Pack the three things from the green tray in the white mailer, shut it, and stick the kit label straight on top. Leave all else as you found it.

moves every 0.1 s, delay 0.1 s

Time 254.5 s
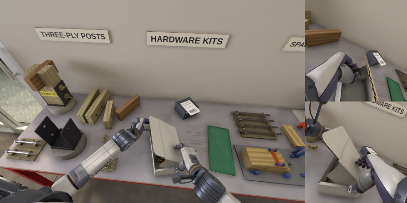C546 R530664318469591527509474596079t515500624i521594626m504594625r488594622l473593608e600630221 L507663360587546517527483405000t516460624i522448625m505447625r488454621l473450610e417635267 E517546

R504500501501489496500
R504500502501489496500
R505500502502489495500
R505500502502489495500t500499500i500501500m500501500r500501500l499504499
R505500501502488495500e517484513
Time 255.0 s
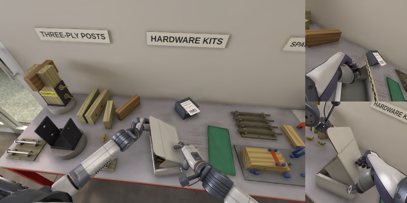C546 R532664318472593524488472595079t515500624i521594626m504594625r488594622l473593608e609624226 L507663360587546517527483405000t516460624i522448625m505447625r488454621l473450610e417635267 E517546

R505500502503488495500t500499500r500501500e517483513
R505501502504488494500r500501500
R505501502504488494500t500499500i500501500m500501500r500501500l500501500
R505501502504487494500t500498500i500502500m500502500r500502500
R505501502505487495500l500501500
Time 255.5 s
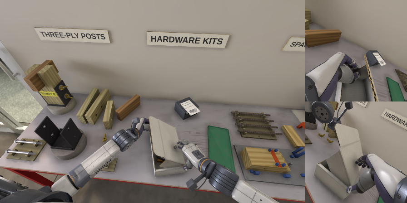C546 R535664319476594524465469588082t515498624i521595626m504595625r488596622l472597606e617616232 L507663360587546517527483405000t516460624i522448625m505447625r488454621l473450610e417635267 E517546

R504501502506488495500m500501500
R505501502507488495500t500501500m500499500r500499500l500501500
R504502503508488496500i500499500r500499500
R504503504510488499500t500502500
R503504505513488502500t500504501r500499500l500499500
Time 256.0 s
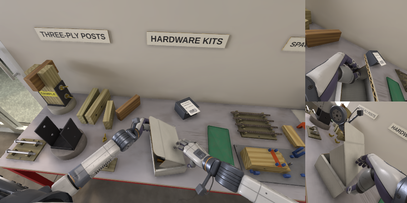C546 R537665320478593531444462574083t515498624i521596626m504596625r488596622l472596606e622609236 L507663360587546517527483405000t516460624i522448625m505447625r488454621l473450610e417635267 E517546

R503506505514489504500t500509501i500496501m500498500
R502507505515490506500t500501500i500499500m500499500
R502507504515490508500t500497500
R501506504513491508500t500495499
R501506504512492507500
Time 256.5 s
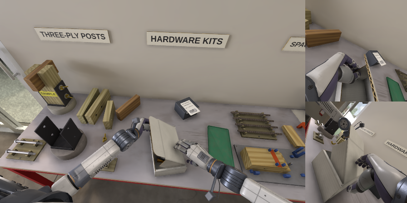C546 R538668323463580547437441551079t515500625i521594626m504595625r488595622l473592608e621611233 L507663360587546517527483405000t516460624i522448625m505447625r488454621l473450610e417635267 E517546

R501505504510493507500
R500505503509495508500t500501500m500499500r500499500
R499504503508496508500t500501500i500499500
R498504502507497508500
R499503502505498506500
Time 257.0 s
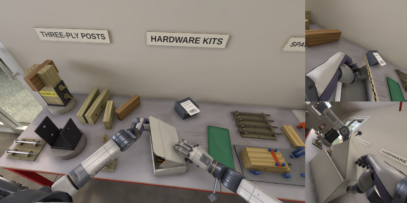C546 R537669325448565555442426533079t515500624i521594626m504594625r488595622l473592608e616617232 L507663360587546517527483405000t516460624i522448625m505447625r488454621l473450610e417635267 E517546

hold
hold
hold
R500500500500500499500 L500501501502502500500t501481492i499508497m499508496r500501500
R499500499500499498500 L499500502504504500500t500494498i500502499m500502499r500501500
R499500499499499497500 L499500503505505501500t500501500i500499500m500499500r500498500l500499500
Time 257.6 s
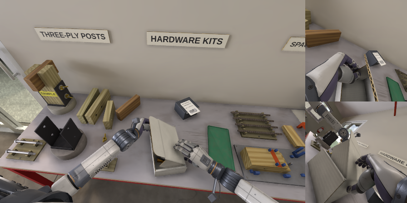C546 R537670326445562556444423530079t515500624i521594626m504594625r488595622l473592608e614619233 L507663361587546516526484405000t516460624i522448625m505447625r488454621l473450610e416634267 E517546

R499501500499499497500i501500500 L499499504506506501500t500504500i500497500m501497500r500495500l500496500
R499501500499499497500 L500499504506506501500t500505500i500494500m501494500r500493501l500494500
R498501500500499497500 L499498503505505500500t499510500i500489500m500490500r499484501l500486500
Ri501498500 L492496501503503500500t499507500i499491500m499490499r499487500l500489500
Ri501497500 L483493499m498494499r500491499
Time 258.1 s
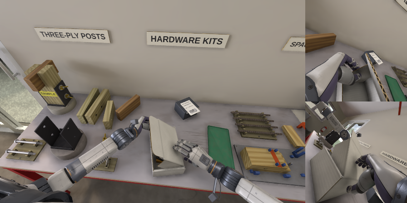C546 R536670325447565555440426530080t515500624i521596625m504594625r488595622l473592608e615617234 L506663362588546512517493402011t516466624i522441625m506440626r488447622l473444610e411631273 E517546

L471493496499500500500t500503500i499497500r500493500l500493500
Ri501496501 L464492493497500500500
L468488489492499500500i500499500e464474499
L476482486487498499500e468474501
Ri500496500 L481477484483497499500e470473503
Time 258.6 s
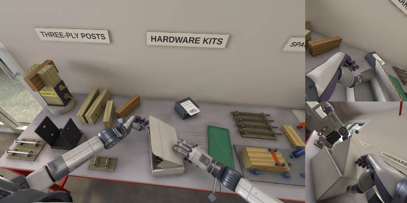C546 R536670325447565555440426529079t515500624i521595625m504594625r488595622l473592608e615617234 L493659359588546510517489402023t515472624i521434625m504434625r487434621l473432610e398622272 E517546

L483475482481496499500e471470505
L484475480480496499500e472468507
L485476480480497499500e475467508
L490481479480497500500
L497484479480497499500
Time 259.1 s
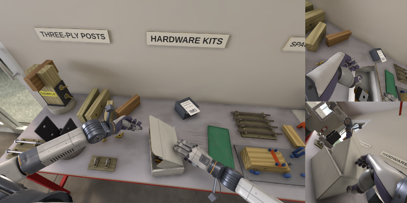C546 R536670325447565555440426529078t515500624i521593625m504594625r488595622l473592608e615617234 L484647349589546501523459412023t515472624i521434625m504434625r487434621l473432610e384608274 E517546

L504490478480497499500
Ri501498501 L509493477480497499500
Ri501499501 L512496476480497500500
L513496476480497499500
L513497476480497499500
